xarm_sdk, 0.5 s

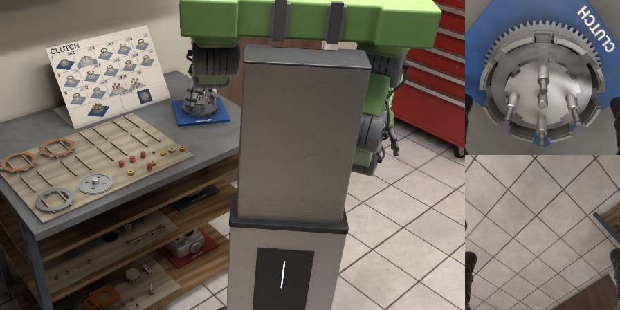R 350 -297 85, 0 0 -100, 0 100 0, 126, tips 18 -74 147, 18 74 147, -18 74 147, -18 -74 147. L 664 288 71, -1 -1 -100, -88 47 0, 126, tips 18 98 131, 18 -104 128, -18 -76 146, -18 75 146. Base. Camera -1082 102 976, 83 3 -55, 6 -100 3
right.set_servo_cartesian([349.6, -296.9, 85.1, 180.0, -0.1, 180.0])
right.set_gripper_position(850)
right.move_thumb(18.4, -73.8, 146.7)
right.move_index(18.4, 73.6, 146.7)
right.move_middle(-18.4, 73.6, 146.7)
right.move_ring(-18.4, -73.6, 146.7)
left.set_servo_cartesian([664.4, 288.3, 71.2, 179.8, -0.9, -118.3])
left.set_gripper_position(850)
left.move_thumb(18.4, 98.4, 130.8)
left.move_index(18.4, -104.2, 127.7)
left.move_middle(-18.4, -75.6, 145.8)
left.move_ring(-18.4, 75.4, 145.7)
base.move(0.0, 0.0, 0.0)

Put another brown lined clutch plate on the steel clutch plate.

right.set_servo_cartesian([349.6, -297.0, 85.1, 179.9, -0.1, 180.0])
left.set_servo_cartesian([647.4, 310.7, 115.0, 180.2, -1.1, -118.4])
left.move_thumb(18.4, 98.3, 130.9)
left.move_index(18.4, -104.9, 126.0)
left.move_middle(-18.4, -74.9, 145.6)
left.move_ring(-18.4, 75.4, 145.6)
base.move(0.0, -0.1, 0.0)
